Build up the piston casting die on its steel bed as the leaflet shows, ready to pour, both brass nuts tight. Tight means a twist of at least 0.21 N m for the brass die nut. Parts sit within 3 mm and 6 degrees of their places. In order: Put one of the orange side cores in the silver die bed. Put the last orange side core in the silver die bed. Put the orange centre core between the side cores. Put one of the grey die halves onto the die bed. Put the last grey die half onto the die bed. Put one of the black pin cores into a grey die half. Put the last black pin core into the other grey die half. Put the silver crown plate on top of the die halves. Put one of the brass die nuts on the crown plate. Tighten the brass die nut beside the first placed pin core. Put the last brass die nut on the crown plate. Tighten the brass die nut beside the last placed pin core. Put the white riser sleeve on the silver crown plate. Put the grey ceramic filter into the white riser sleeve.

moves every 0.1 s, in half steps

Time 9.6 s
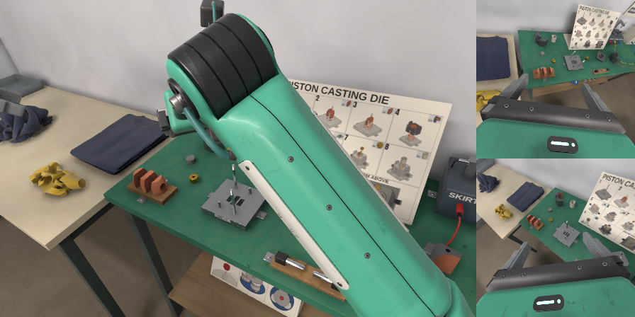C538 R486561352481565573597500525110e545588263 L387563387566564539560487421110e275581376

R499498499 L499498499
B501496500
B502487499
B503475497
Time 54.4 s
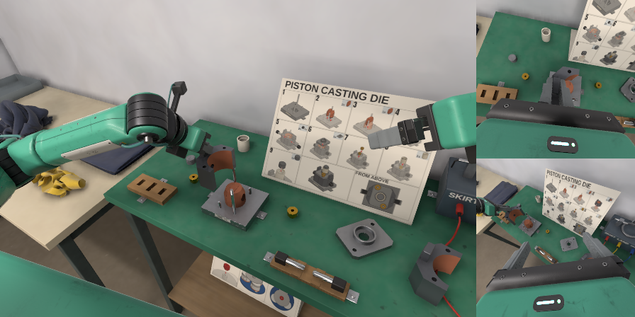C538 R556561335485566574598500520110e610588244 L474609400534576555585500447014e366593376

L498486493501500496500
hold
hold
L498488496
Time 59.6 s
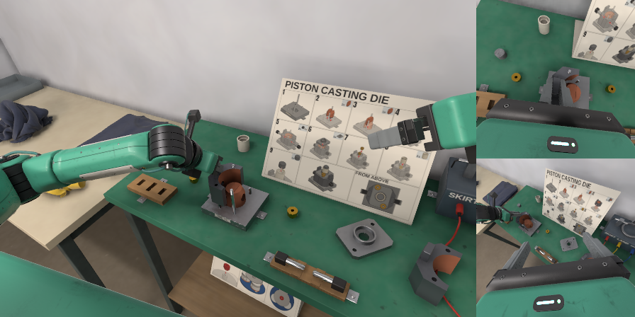C538 R556561336485566574598500520110e610588244 L478628405534576556585500447014e367602374

L498500496
L497500494
L497500494
L498500496
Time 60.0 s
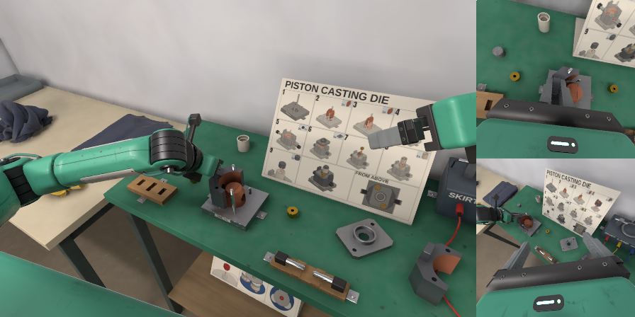C538 R556561336485566574598500520110e610588244 L478631405534576556585500447014e367603373

L498500496
L497500494
L497500494
L498500496
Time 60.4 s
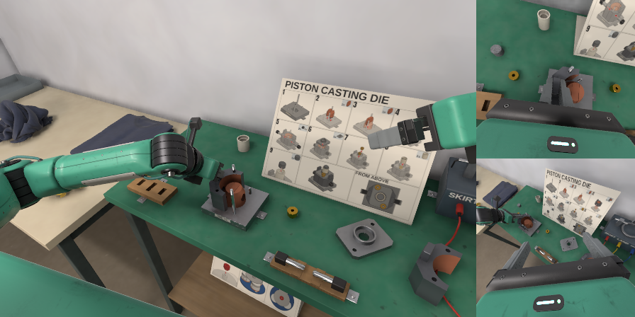C538 R556561336485566574598500520110e610588244 L478633405534576556585500447014e367605373

L498498496
L497494494
hold
L498492496
hold
L497490494500500497500
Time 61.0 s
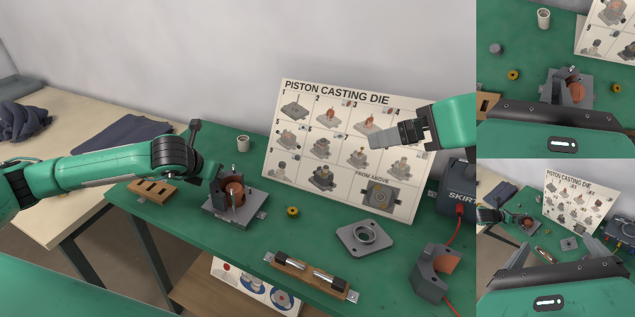C538 R556561335485566574598500520110e610588244 L478634404535576556585500447014e366605373

hold
hold
hold
L497498497500500500510
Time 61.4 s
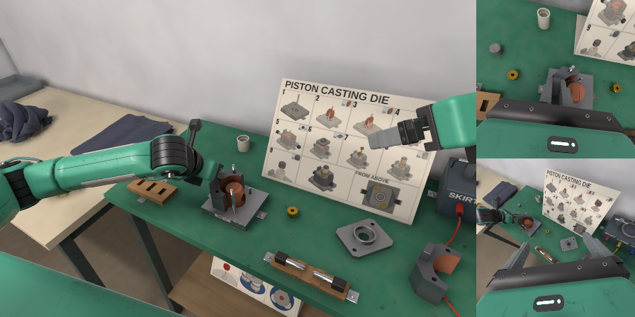C538 R556561336485566574598500520110e610588244 L478634404535576556585500447014e366605372

L499498499500500500509
L497502497
hold
hold
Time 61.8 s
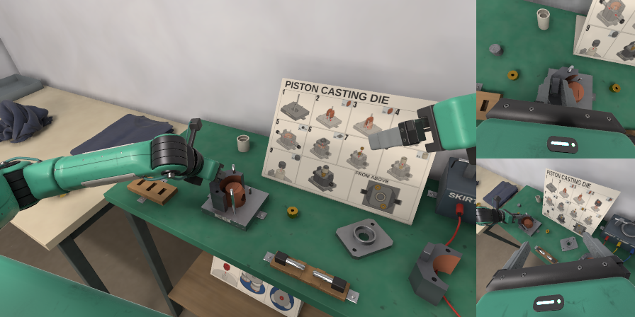C538 R556561335485565574598500520110e610588244 L478634404535576556585500447023e366605373

hold
hold
L497498497
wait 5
L497500500
hold
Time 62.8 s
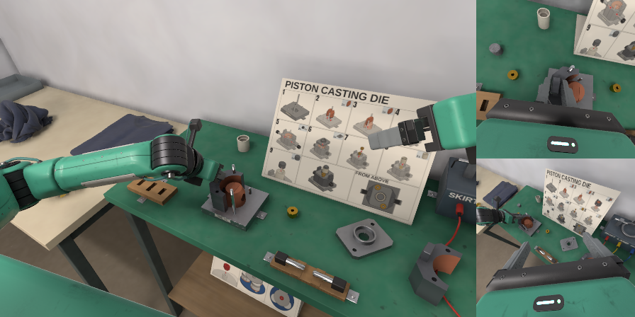C538 R556561335485565574598500520110e610588244 L478634404535576555585500447023e366605372

hold
hold
R504510498496504502460 L494490492
R511526500489510506460 L488478483
R521550501480518509460 L478460471501500501500
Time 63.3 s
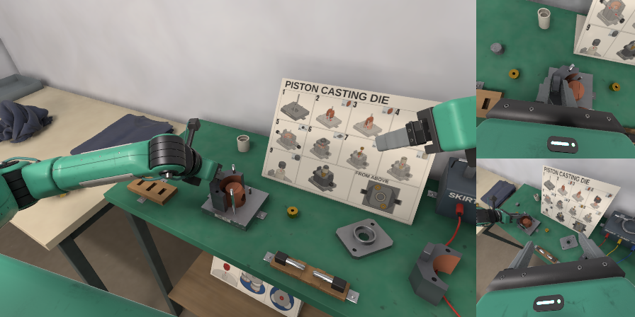C538 R558564335486568572598503517082e610588243 L477632403535576556585500447023e365605372

R534574502471526513460 L471444464
R544598503462536516460 L466444478500504500500
R551616505457544516500 L460454504501506499500
R557622504455550512500 L457474542501510499500
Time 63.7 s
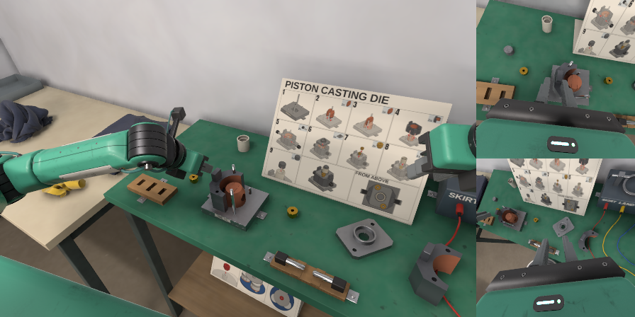C538 R567585336493584554598515490029e610590240 L470621399536575556584500445023e359600372

R557620504456552508500 L456494574501512499500
R555620503458552507500 L458502584503514497500
R552616503460552504500e494524530 L462504577503512497500e460484484
R545604502466548498500e496514527 L473502554503508497500
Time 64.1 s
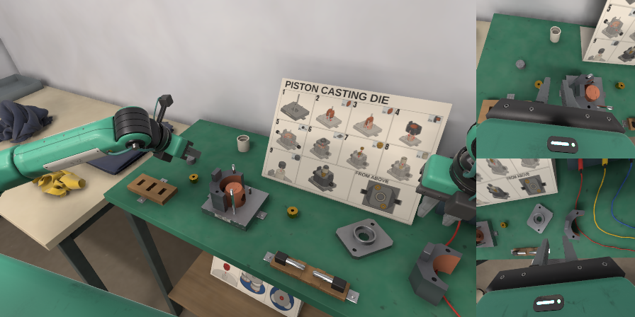C538 R578608337502595530588512454029e608595243 L462621414541574553579500439023e348596368

R538588501473538496500 L482500533501506499500
R525570499483526498500 L492498514
R514554500491514497500
R506532500497506497500
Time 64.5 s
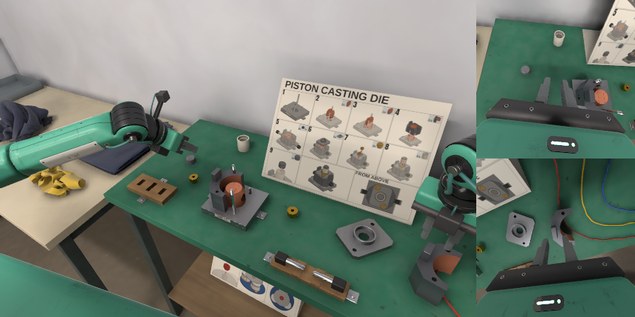C538 R585627338509599511573501432029e607598246 L460622421544573552577500436023e346595367

R501516499
R499504499
R499500499
hold
hold
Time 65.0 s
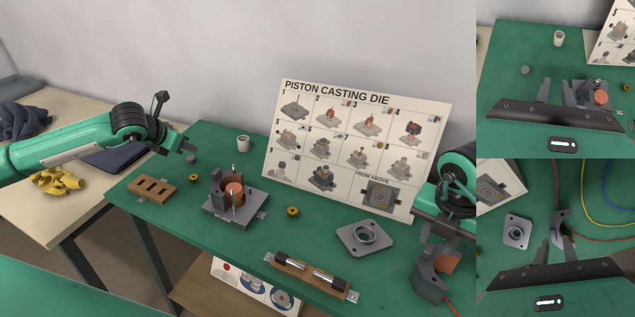C538 R586630338510599510573500431029e607599246 L460622421544573552577500436023e346595367

hold
hold
R499496499
R497494497
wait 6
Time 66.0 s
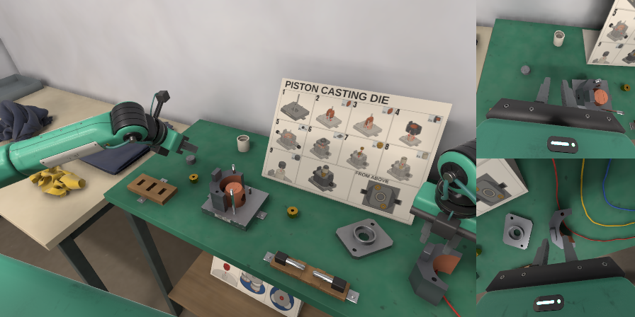C538 R586630338510599510573500431029e607599246 L460622421544573552577500436023e346595367

R499506501
R499514504
R500526506500502500500
R499536507
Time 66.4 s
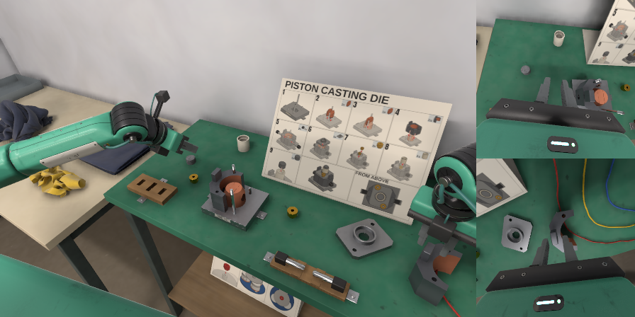C538 R586634339510599510572500431029e607600246 L460622421544573552577500436023e346595367

R500538506
R502532504
R501522501
R499514499
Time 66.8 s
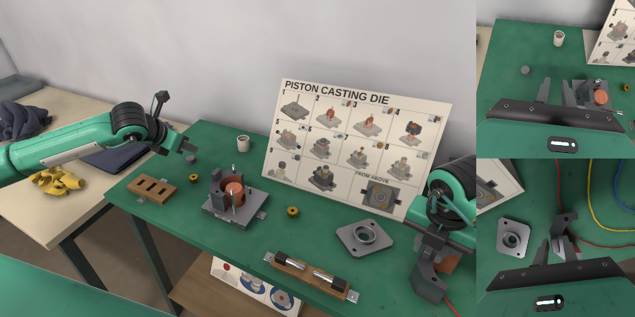C538 R586641340510599510572500431029e606603246 L460622421544573552577500436023e346595367

R499506499
hold
hold
R499496499500500500472
hold
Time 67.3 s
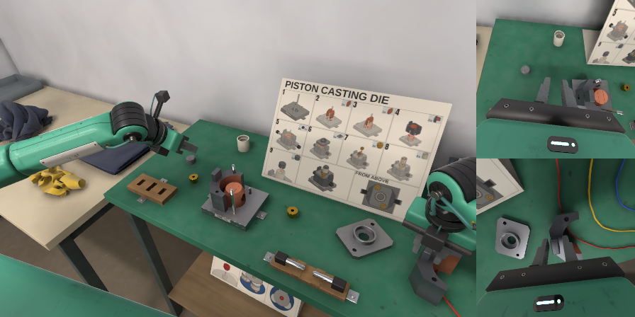C538 R586642340510599510572500431022e606603246 L460622421544573552577500436023e346595367

hold
hold
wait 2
R496486502500496500500
R490474504499490499500
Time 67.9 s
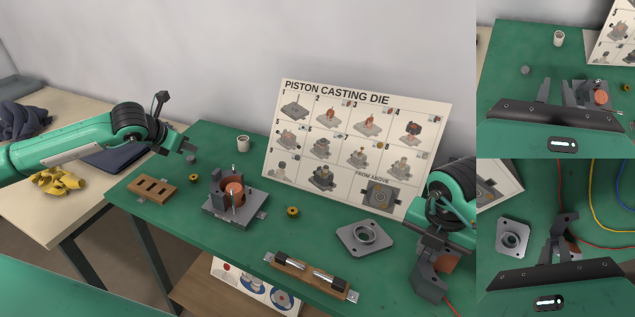C538 R586641340509599510574500432014e606603246 L460622421543573552577500436023e346595367

R475456512496474499500 L497498497
R458442518494458497500
R436434530493438496500e497484569
R423442540490422496500e499464582
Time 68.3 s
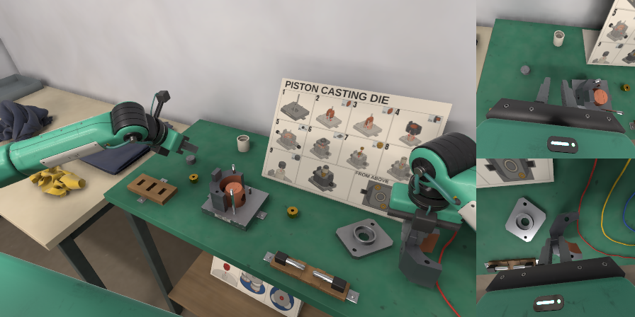C538 R576632346507600507593496464014e606602255 L460622421543573552577500436023e346595367

R415452546490412496500e495458589
R412460546490408499500e489460589
R412458546490408499500e486452589
R412456546490408499500e482444591
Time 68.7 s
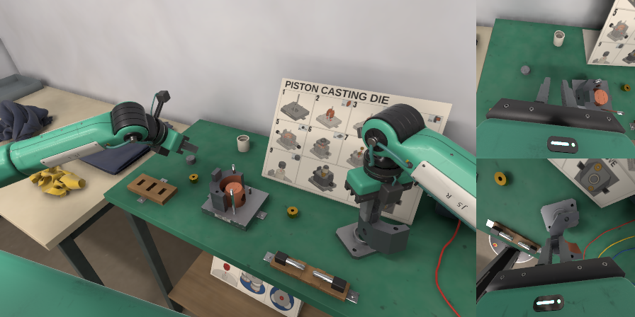C538 R558626356503600503595496532014e604593274 L460622421543573552577500436023e346595367

R412456546493408499500e474448591
R412458546493406502500e467450590
R412458546494406503500e461452587
R412456546496408504500e452462587
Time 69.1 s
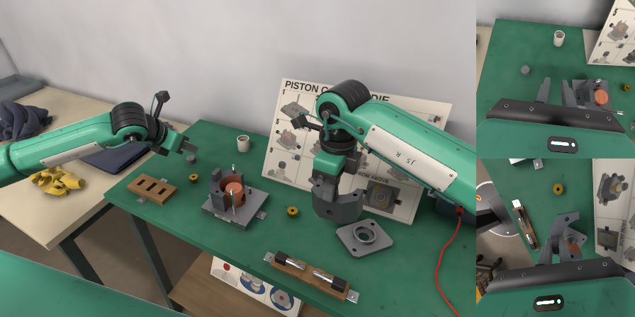C538 R539620366500600498551502586014e597582293 L460622421543573552577500436023e346595367

R413456544497408506500e451454580
R413456544497406506500e446456576
R415456546499406507500e438466576
R412458546500406508500e432476574
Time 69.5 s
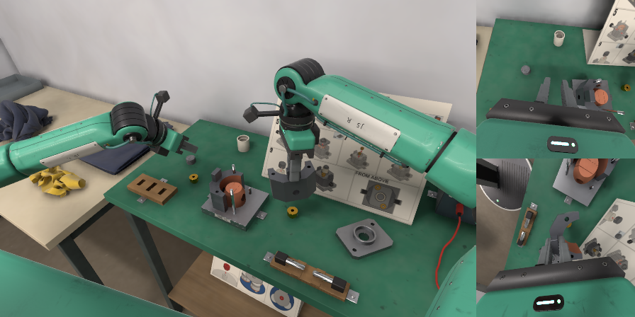C538 R523614375497600493492506599014e585575309 L459622421544573552577500436023e346595367

R415460546500408511500e434458566
R416460544502410513500e431460561
R426464540503420511500e433478552
R437474531503432511500e442492544
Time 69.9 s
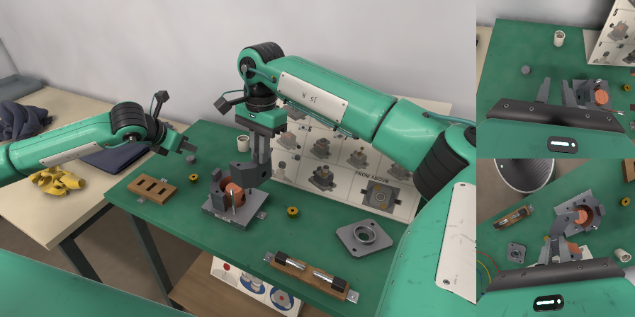C538 R505609386494599489432504573014e571569322 L459622421544573552577500436023e346595367

R458490521503452508500e458500529
R475500512503470506500e475504518
R490502504502486504500e487506507
R499498499e496502504
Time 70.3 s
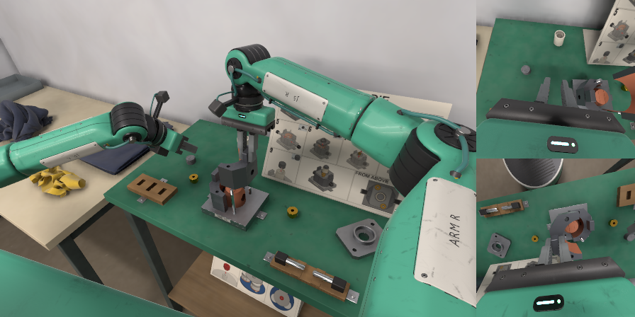C538 R498611389493599488415500553014e564570327 L459622421544573552577500436023e346595367

R501494496e499500501
Re497498500
hold
hold
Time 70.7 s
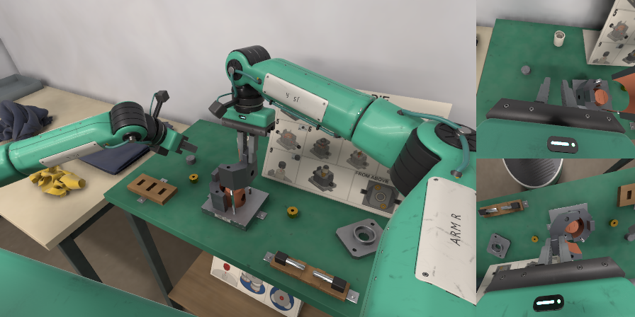C538 R498611389493599488415500553014e564569327 L459622421544573552577500436023e346595367

hold
hold
R503486497
R504486496
R503486494
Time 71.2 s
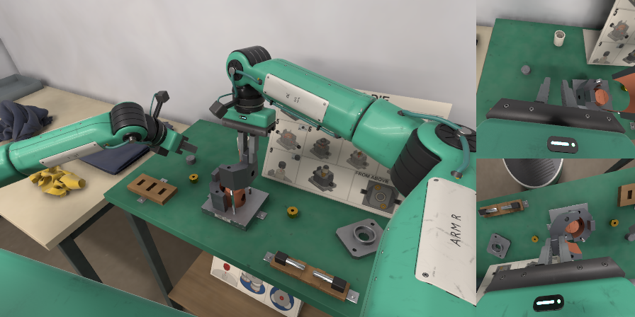C538 R498612389493599488415500553014e565570326 L459622421544573552577500436023e346595367

hold
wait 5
R500488497
R498492496503498503500
R498496496
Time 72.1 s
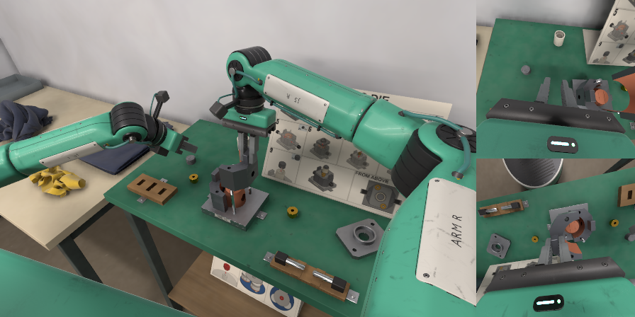C538 R498612389493599489415500553014e565570326 L459622421544573552577500436023e346595367

R500498494
R501498496
R501498496501502501500
R500498497
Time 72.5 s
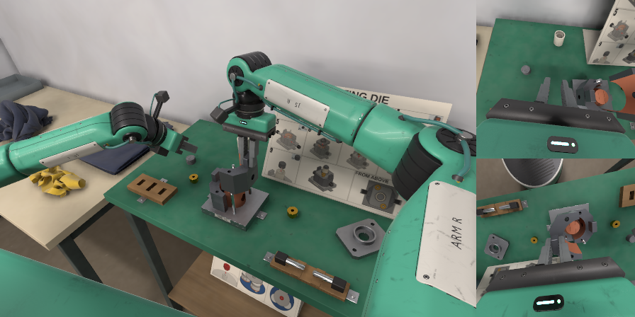C538 R498614389493599489415500553014e565571326 L459622421544573552577500436023e346595367

R500498497
R501498496
R501498496
R501498496
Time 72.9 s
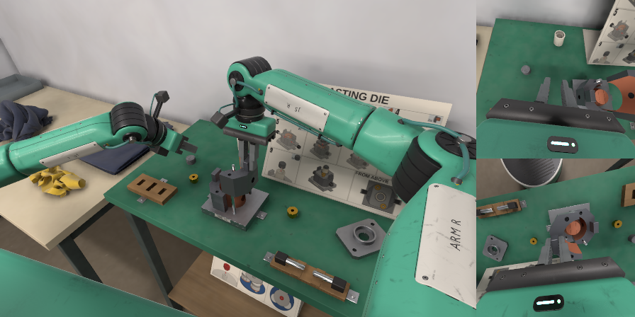C538 R498617389493599489415500553014e565573326 L459622421544573552577500436023e346595367

R501498496501502501500
R501498496
R501498496
R501498496
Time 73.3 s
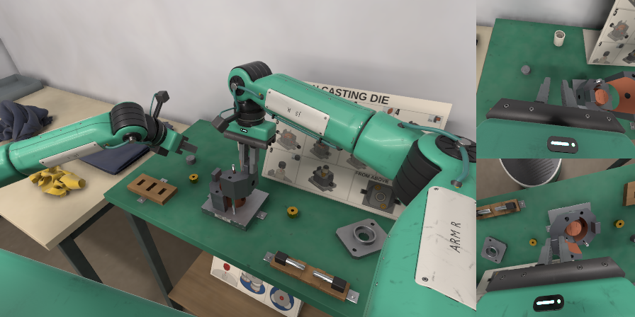C538 R498619389492599489416499554014e566574326 L459622421544573552577500436023e346595367

R501498496
R503498497
R503498497
R501498496
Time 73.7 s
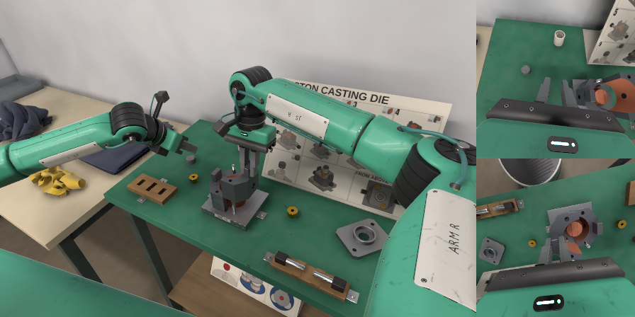C538 R498622389492599489416499554014e566575325 L459622421544573552577500436023e346595367

R500498497
R500498497
R500498497
R500498497500498503500
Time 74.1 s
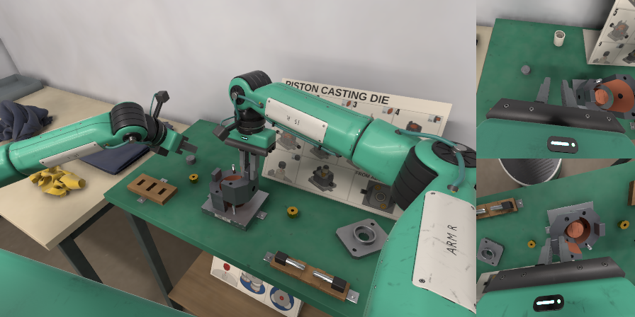C538 R498624389493599489416500554014e566576325 L459622421544573552577500436023e346595367

R500498497
R500498497
R500498497
R500498497501498501500
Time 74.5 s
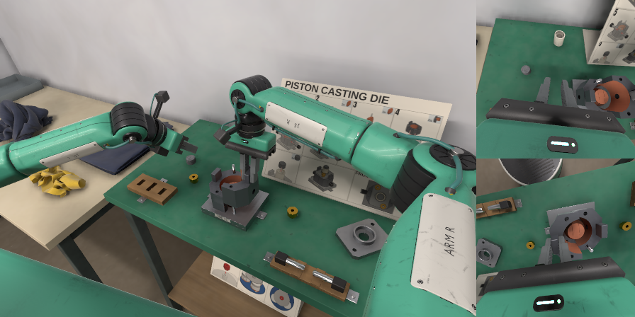C538 R498627389492599489415500553014e565578325 L459622421544573552577500436023e346595367

R501496499
R501496499
R500498497
R501500496
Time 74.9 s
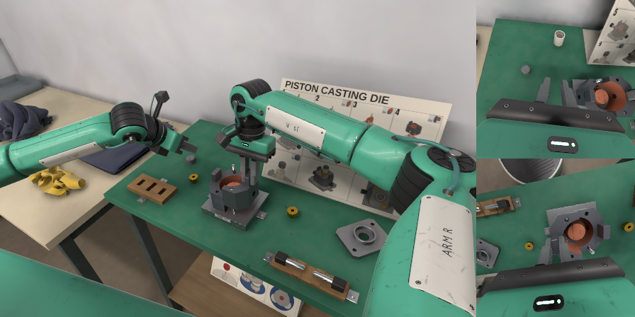C538 R498629389493599489415500552014e565579326 L459622421544573552577500436023e346595367

R501498496
R501498496
R500498497
R500498497
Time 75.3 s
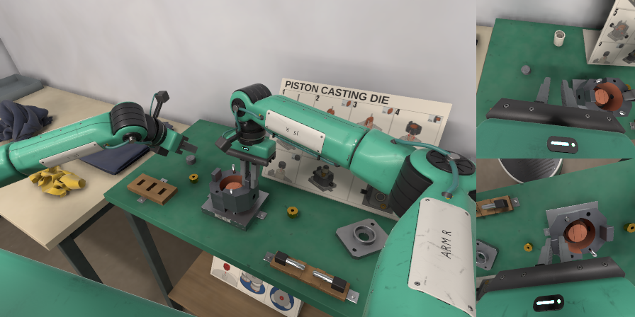C538 R498631389493599489415500552014e565580325 L459622421544573552577500436023e346595367

R500498497
R501498496
R501496496
R501496499
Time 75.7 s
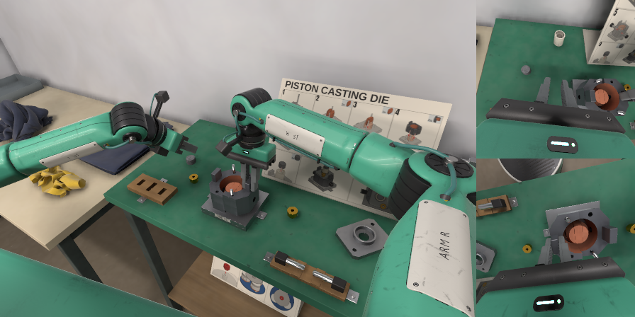C538 R498634389493599489415500552014e565581325 L459622421544573552577500436023e346595367

R501498499
R500498497
R501498496
R501494496
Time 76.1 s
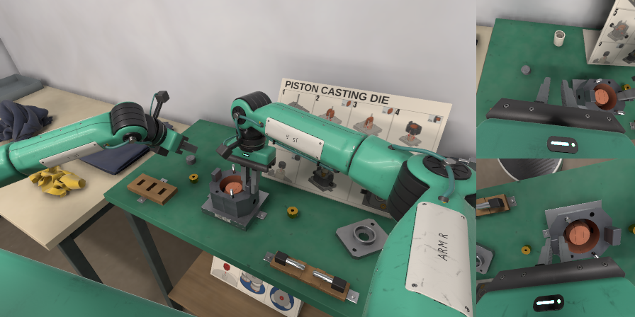C538 R498636389493599489415500552014e565582325 L459622421544573552577500436023e346595367

hold
hold
R501488499
hold
hold
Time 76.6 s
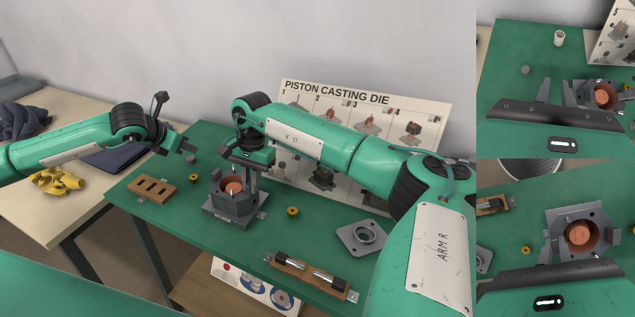C538 R498636389493599489415500552014e565582325 L459622421544573552577500436023e346595367

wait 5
R501488496501500501510
R501498496500500500509
R501500496
hold
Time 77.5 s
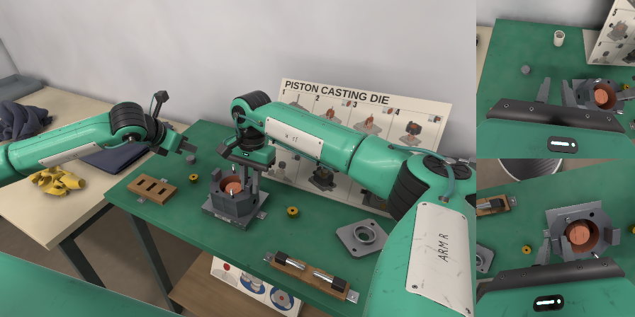C538 R498635389493599489415500552023e565582325 L459622420544573552577500436023e346595367

hold
hold
hold
hold
hold
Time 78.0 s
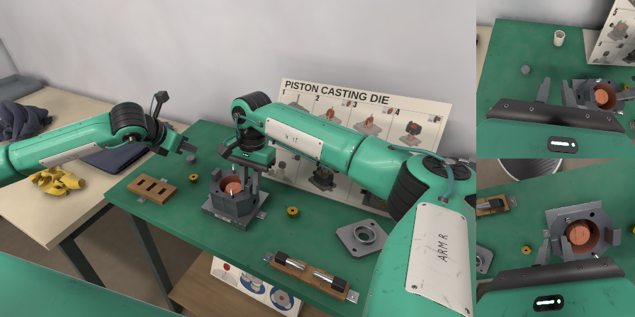C538 R498636389493599488415500552023e565582325 L459622421544573552577500436023e346595367

R501488499
R503476500
R507452498501504501500
R514436494503508503500
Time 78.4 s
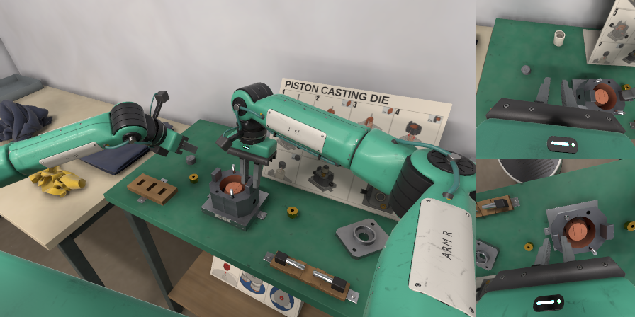C538 R499629389492599489416499554023e565580325 L459622421544573552577500436023e346595367

R526442478504518504500
R539464460506530508500
R554494438507546513500
R563516419507558518511
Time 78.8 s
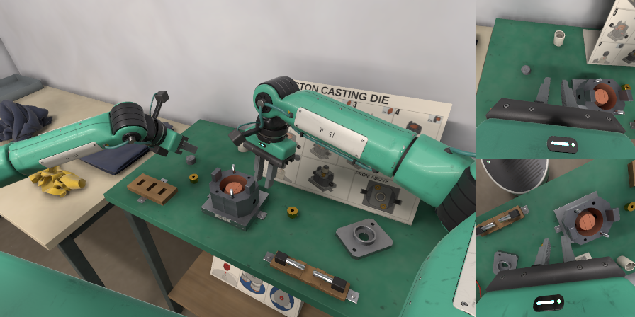C538 R506623382485599496429492570023e578579315 L459622421544573552577500436023e346595367

R572526408506564523500
R573528404503566525500
R573528404501566528500
R572528405498564531500
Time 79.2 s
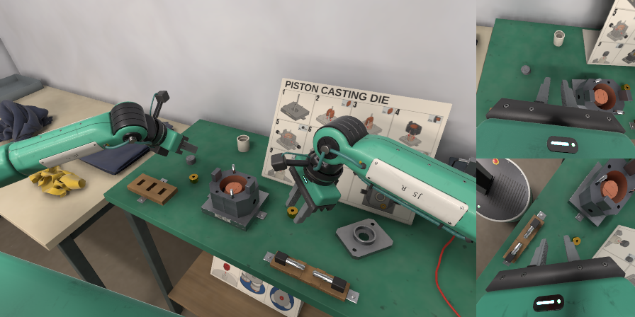C538 R524630359467593513479480596034e600587286 L459622421544573552577500436023e346595367

R572528405495564531500
R573528406492562534500
R572526408492558537500
R569526411489556537500
